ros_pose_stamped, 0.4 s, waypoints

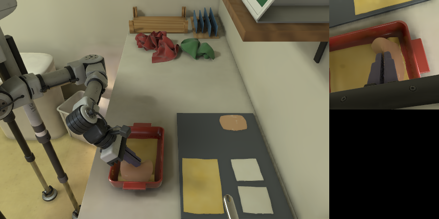R 684 152 947, 52 32 -79, 53 -85 0, 3. Base. Camera 1047 -235 1604, -42 64 -65, 84 55 0
pose: {position: {x: 0.6843, y: 0.1520, z: 0.9469}, orientation: {x: -0.911, y: -0.258, z: -0.310, w: 0.088}}
gripper: {position: 0.0034}
base: {forward: 0.0000, left: 0.0000, turn_left: 0.000}

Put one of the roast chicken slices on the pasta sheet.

pose: {position: {x: 0.6755, y: 0.1658, z: 0.9331}, orientation: {x: -0.912, y: -0.259, z: -0.306, w: 0.087}}
gripper: {position: 0.0404}
base: {forward: -0.0001, left: 0.0001, turn_left: 0.000}
